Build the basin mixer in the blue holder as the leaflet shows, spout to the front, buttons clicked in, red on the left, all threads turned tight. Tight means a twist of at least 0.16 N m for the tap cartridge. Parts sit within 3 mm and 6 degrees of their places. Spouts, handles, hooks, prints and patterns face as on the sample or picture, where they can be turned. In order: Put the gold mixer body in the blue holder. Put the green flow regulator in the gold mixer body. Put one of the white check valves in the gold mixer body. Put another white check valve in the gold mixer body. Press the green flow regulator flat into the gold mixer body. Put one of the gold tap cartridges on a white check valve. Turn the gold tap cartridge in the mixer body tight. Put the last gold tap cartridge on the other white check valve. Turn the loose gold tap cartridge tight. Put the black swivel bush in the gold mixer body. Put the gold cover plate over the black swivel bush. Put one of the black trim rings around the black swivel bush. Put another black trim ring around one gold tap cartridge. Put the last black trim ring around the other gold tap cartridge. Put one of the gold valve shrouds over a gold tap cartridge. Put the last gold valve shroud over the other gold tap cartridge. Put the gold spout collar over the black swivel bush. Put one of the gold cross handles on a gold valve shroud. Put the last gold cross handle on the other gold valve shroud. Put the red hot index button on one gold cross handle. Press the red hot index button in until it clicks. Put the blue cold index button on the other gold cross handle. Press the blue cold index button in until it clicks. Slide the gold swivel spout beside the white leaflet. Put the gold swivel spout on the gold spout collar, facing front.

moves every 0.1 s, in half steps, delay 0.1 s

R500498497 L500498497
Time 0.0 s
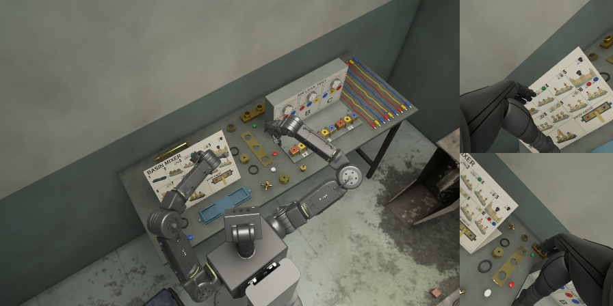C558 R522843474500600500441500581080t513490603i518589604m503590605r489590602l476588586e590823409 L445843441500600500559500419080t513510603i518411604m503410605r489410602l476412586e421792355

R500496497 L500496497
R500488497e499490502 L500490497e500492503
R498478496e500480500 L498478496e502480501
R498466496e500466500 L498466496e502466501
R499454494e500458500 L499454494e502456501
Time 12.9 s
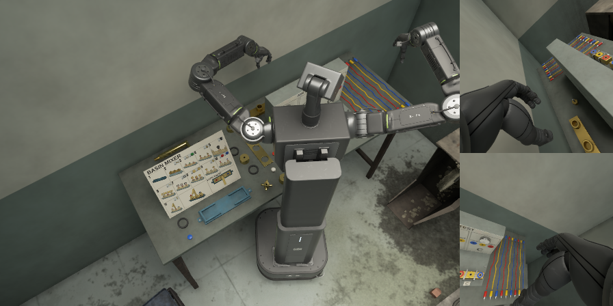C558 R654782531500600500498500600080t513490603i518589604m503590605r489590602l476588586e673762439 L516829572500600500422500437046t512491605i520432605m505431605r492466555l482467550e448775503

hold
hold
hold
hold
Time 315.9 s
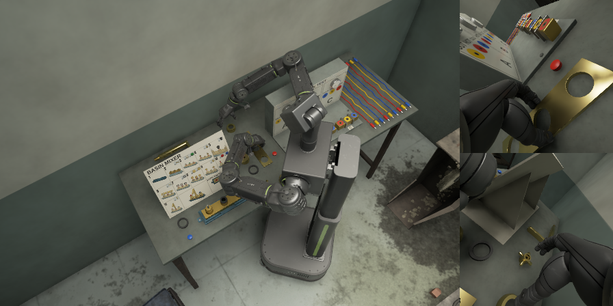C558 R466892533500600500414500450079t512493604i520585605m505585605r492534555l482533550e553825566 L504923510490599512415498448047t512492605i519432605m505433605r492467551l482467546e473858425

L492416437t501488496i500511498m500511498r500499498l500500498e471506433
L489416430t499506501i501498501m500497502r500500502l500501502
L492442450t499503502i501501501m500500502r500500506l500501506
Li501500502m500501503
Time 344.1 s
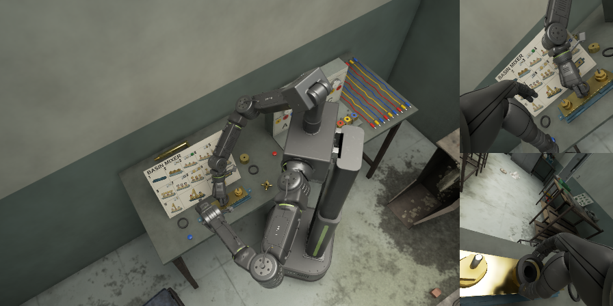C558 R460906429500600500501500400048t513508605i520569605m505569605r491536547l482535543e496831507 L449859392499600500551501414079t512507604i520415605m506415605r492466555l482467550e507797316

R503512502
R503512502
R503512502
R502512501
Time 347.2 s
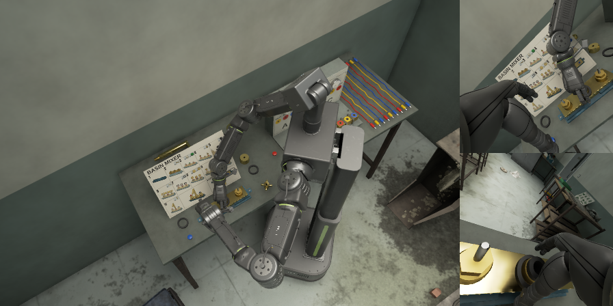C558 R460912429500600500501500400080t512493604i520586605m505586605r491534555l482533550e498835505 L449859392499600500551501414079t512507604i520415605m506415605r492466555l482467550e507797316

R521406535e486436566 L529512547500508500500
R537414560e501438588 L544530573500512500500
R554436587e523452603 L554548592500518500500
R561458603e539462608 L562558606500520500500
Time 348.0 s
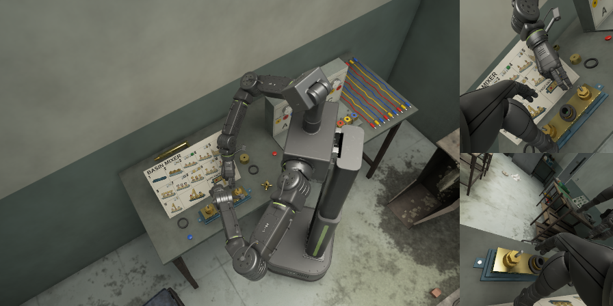C558 R473892451499600500501500400080t512493604i520586605m505586605r491534555l482533550e504819534 L463872417500600500536500407079t512507604i520415605m506415605r492466555l482467550e492809326

R555500621e586486584 L564566605500528500500
R547500624e590484577 L563566607500528500500
R540500627e590480570 L565566608500528500500
R531502627e586480559 L563564607500528500500
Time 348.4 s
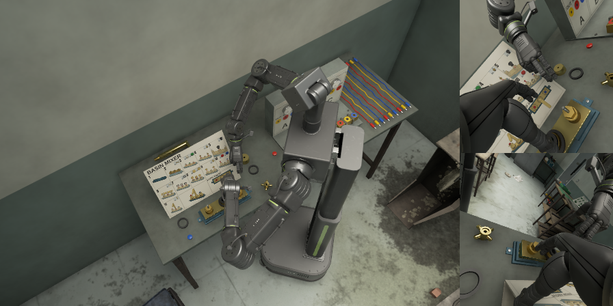C558 R482892471499600500501500400080t512493604i520586605m505586605r491534555l482533550e518816550 L474884435500600500521500402079t512507604i520415605m506415605r492466555l482467550e482823339

R522502630e582484548 L564566605500526500500
R512502630e577488538 L563564604502526501500
R504500629e566486530 L564566602502526501500
R500500628e554486522 L561566603502524501500
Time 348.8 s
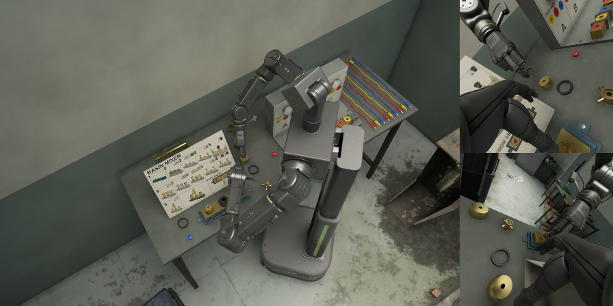C558 R486892491499600500501500400080t512493604i520586605m505586605r491534555l482533550e533813559 L483894451500600499507499400079t512507604i520415605m506415605r492466555l482467550e477836358

R497500626500500500500e543488517 L561570600501522498500
R497500623e536490513 L556574596501520498500
R498498608 L548572577500518500500
R498498586 L531566551502512501500
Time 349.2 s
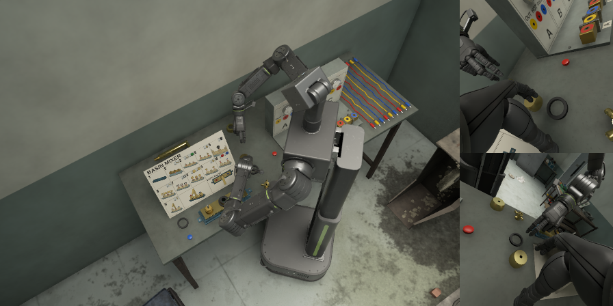C558 R486892515500600499501499400080t512493604i520586605m505586605r491534555l482533550e542811562 L495908471501600499491499400079t512507604i520415605m506415605r492466555l482467550e477845377

R499498556 L517550524
R500498526
hold
hold
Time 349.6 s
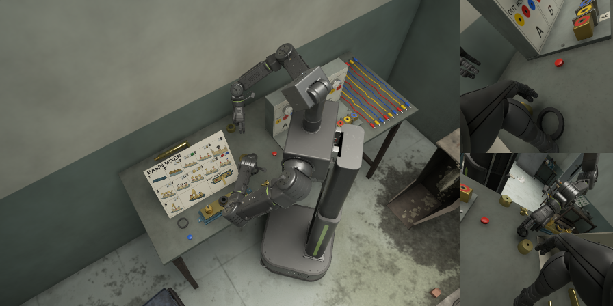C558 R485892528500600499501499400080t512493604i520586605m505586605r491534555l482533550e544810563 L499917478500600500485500401079t512507604i520415605m506415605r492466555l482467550e480850386

hold
L501500498
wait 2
R501500493
hold
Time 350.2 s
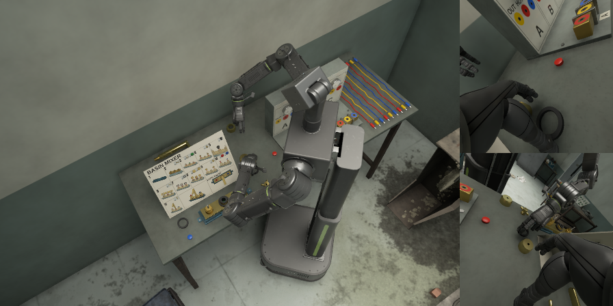C558 R485892528500600500501500400080t512493604i520586605m505586605r491534555l482533550e545810563 L499918478500600500485500401079t512507604i520415605m506415605r492466555l482467550e481850386

hold
hold
hold
L500508497500502500500t500495500i500506500m499504500
L500520497
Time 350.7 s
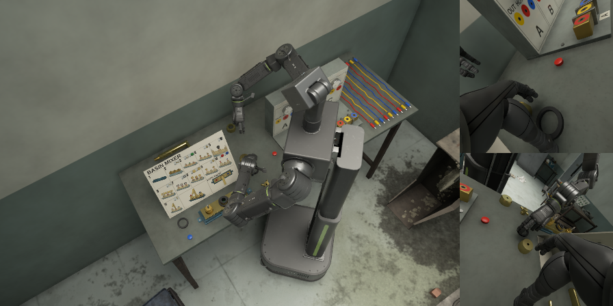C558 R485892528500600500501500400080t512493604i520586605m505586605r491534555l482533550e544811563 L499918478500600500485500401079t512507604i520415605m506415605r492466555l482467550e481850386

L498530496i500505500m500504500
L500532497t500496500i500505500m500505500
L500526497t500496500i500506500
L501518498502500501500t500495500m500505500
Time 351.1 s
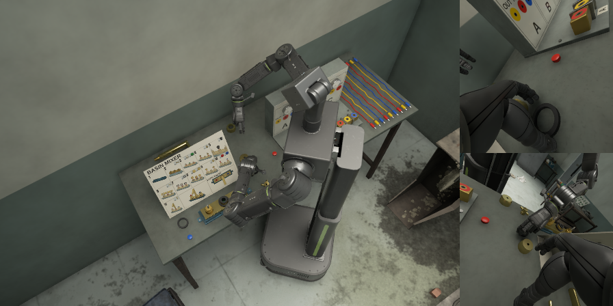C558 R485892528500600500501500400080t512493604i520586605m505586605r491534555l482533550e544811563 L498921478500600500484500401069t513502605i520421605m505419605r492466555l482467550e481851387

Lt500496500i500506500m500505500
Lt500496500i500506500m500505500
Lt500496500i500506500m500505500
Lt500496500i500505500m500505500
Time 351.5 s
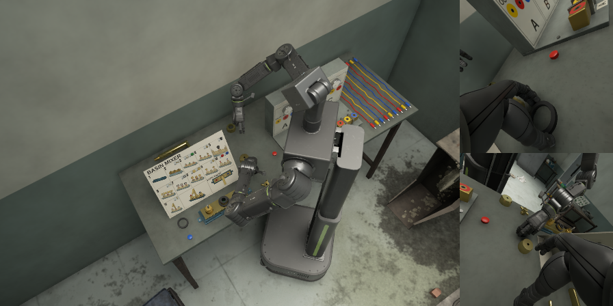C558 R485892528500600500501500400080t512493604i520586605m505586605r491534555l482533550e544811563 L498924478500600500484500401057t513496605i520428605m505425605r492466555l482467550e482852387

Lt500501500i499500500m500505500
Lm500505500
Lm500505500
Lm500505500
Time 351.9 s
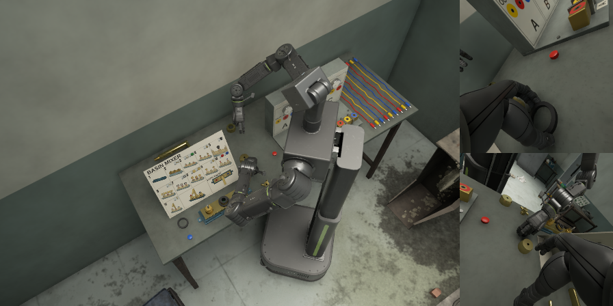C558 R485892528500600500501500400080t512493604i520586605m505586605r491534555l482533550e544811563 L498924478500600500484500401053t512496605i520431605m505430605r492466555l482467550e482852387

Lm500501500
Lt500492500i500504500m500502499
Lt501484500i500507500m500505499r500500498l500500498
L501500498t501480498i500509499m500508498l501500498
Lm500509498r500500497
Lt501482498i499510499m500511498l501499498
Lr500500498
Li499510499r500500498l500500498
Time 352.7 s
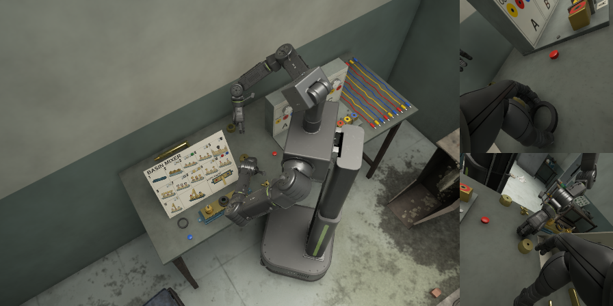C558 R485892528500600500501500400080t512493604i520586605m505586605r491534555l482533550e544811563 L498924478500600500484500401049t513494604i520432605m505432605r492466552l483467547e482852387

Lm500510498r500500498l500500498
L501496496
L499482494r500500498l500500498
L496462489e480480489
L487440472500502500500
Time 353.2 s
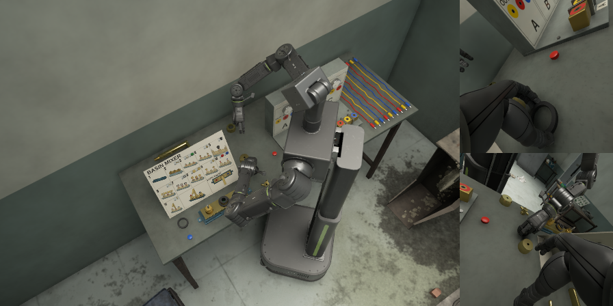C558 R485892528500600500501500400080t512493604i520586605m505586605r491534555l482533550e544811563 L498923478500600500484500401049t513494604i520433605m505432605r492466550l482467544e482851387

L476424450r500499498l500499499
L468414431500504500500
L463412422500506500500
L461412415500506500500
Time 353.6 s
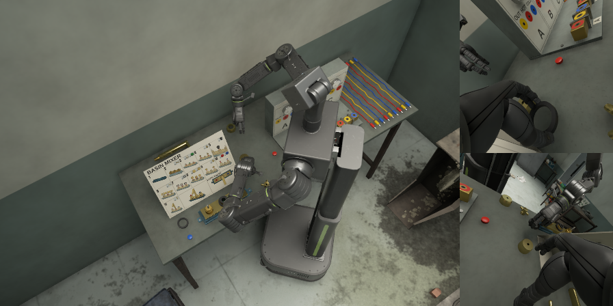C558 R485892528500600500501500400080t512493604i520586605m505586605r491534555l482533550e544811563 L494912471499600500483500401049t513494604i520433605m505432605r492466548l482466543e476845379

L459414413498506499500t500481498r499499499l500499500
L458416412498506499500
L456422411498506499500
L454442404500506500500
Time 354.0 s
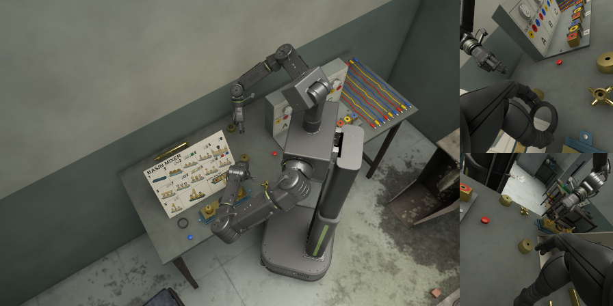C558 R485892527500600500501500400080t512493604i520586605m505586605r491534555l482533550e544811563 L486895455499600500480500402048t512494604i520433605m505432605r491465547l482465543e471832364

L454472404500506500500
L465524426501506498500e511466455
L479568455498506499500
R501498498 L491582483
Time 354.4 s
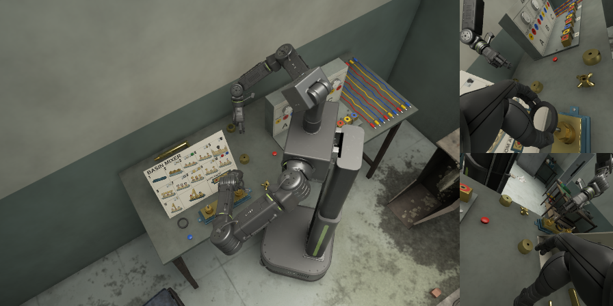C558 R485892527500600500501500400080t512493604i520586605m505586605r491534555l482533550e544811563 L480891442499600501476501403048t512494604i520433605m505432605r491465547l482465543e473821350

L498570496
L501542498
hold
hold
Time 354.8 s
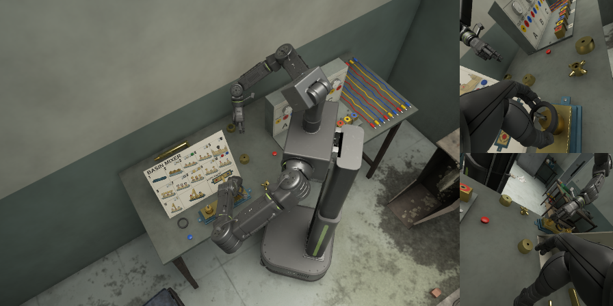C558 R485892528500600500501500400080t512493604i520586605m505586605r491534555l482533550e544811563 L478904440500600500475500403048t512494604i520433605m505432605r491465547l482465543e473824353

hold
hold
hold
L502504501t502481498r500499500
L503506502503500500500
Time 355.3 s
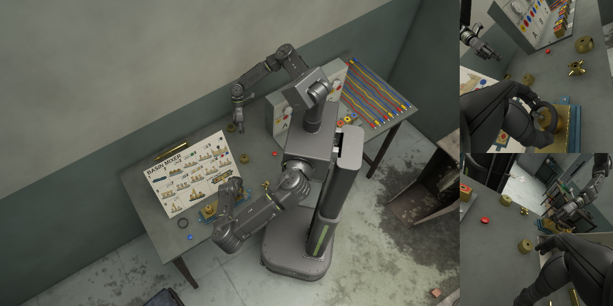C558 R485892527500600500501500400080t512493604i520586605m505586605r491534555l482533550e544811563 L478904440500600500475500403048t512494604i520433605m505432605r491465547l482465543e473825353

L504510501
L503512500
L502512497500500500500
L501512498
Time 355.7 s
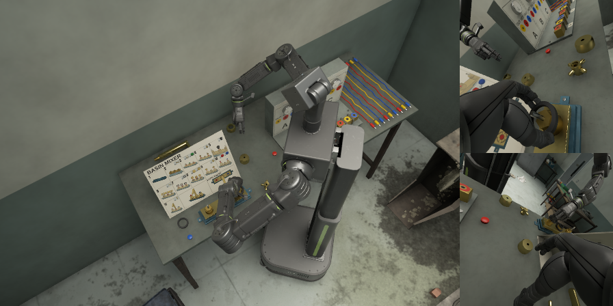C558 R485892527500600500501500400080t512493604i520586605m505586605r491534555l482533550e544811563 L478906440500600501475501403048t513494604i520433605m505432605r491464547l482465543e473826353

L503512500
L503512500
L504512498
L502512497
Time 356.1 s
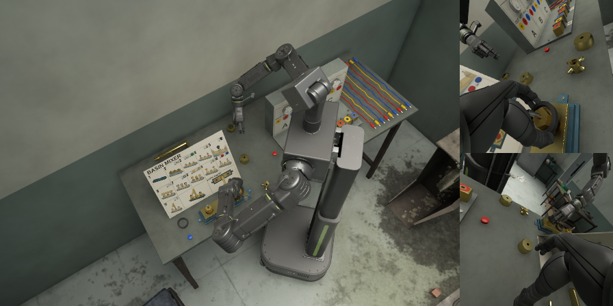C558 R485892527500600500501500400080t512493604i520586605m505586605r491534555l482533550e544811563 L478908440500600501475501403048t513494604i520433605m505432605r491464547l482465543e473827354

L501512498
L501512498
L501512498
L501512498
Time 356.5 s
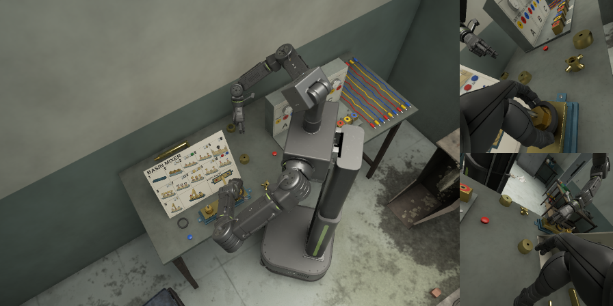C558 R485892527500600500501500400080t512493604i520586605m505586605r491534555l482533550e544811563 L479910440500600501475501403048t513494604i520433605m505432605r491464547l482465543e473828355

L501512498
L503512500
hold
hold
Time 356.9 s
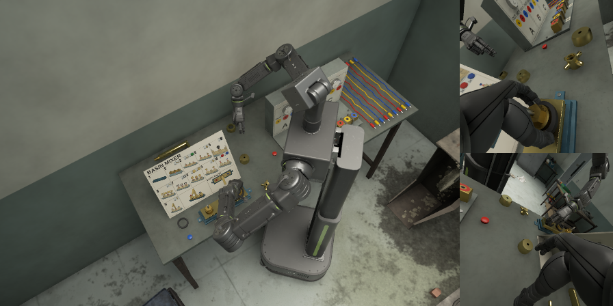C558 R485892527500600500501500400080t512493604i520586605m505586605r491534555l482533550e544811563 L478913440500600501475501403048t513494604i520433605m505432605r491464547l482465543e474829356

L501500498
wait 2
Lt500486499i499507499m500507499
Lt500495500i500503500m500502500
Lt500501500i500499500m500499500
Lt500501500m500499500
Lt500501500i500498500m500498500
Lt500502500i500497500m500497500
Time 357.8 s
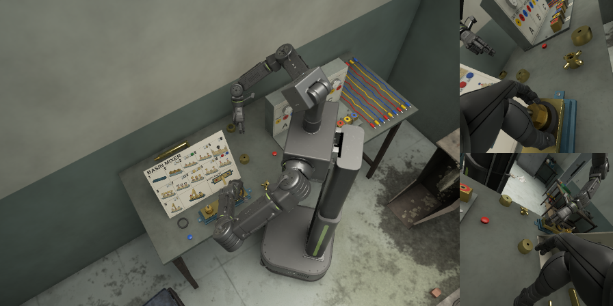C558 R485892527500600500501500400080t512493604i520586605m505586605r491534555l482533550e544811563 L478913440500600501475501403053t513496604i520431605m505431605r491464547l482465543e474829356

Lt500505500i500493500m500492500r500501501l500501501
Lt500510500i500487500m500485500r500500503l500500502
Lt500510500i500487500m500482499r500501503l500501503
Lt500505500m500489500r500502504l501502503
Lm500498500r500501505l501502504
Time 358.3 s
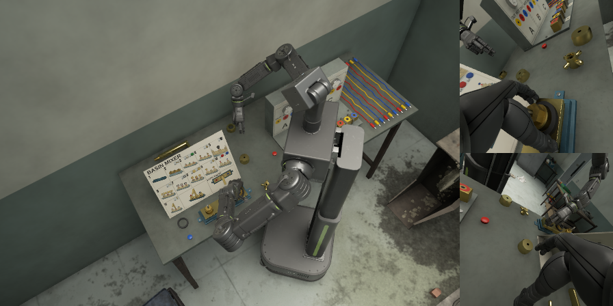C558 R485892527500600500501500400080t512493604i520586605m505586605r491534555l482533550e544811563 L478913440500600501475501403075t513505605i520418606m505417605r491465549l481465545e474829356

Lr500501504l500500502
Lr500499503l500500502
Lr500500502
L502496497m500501500
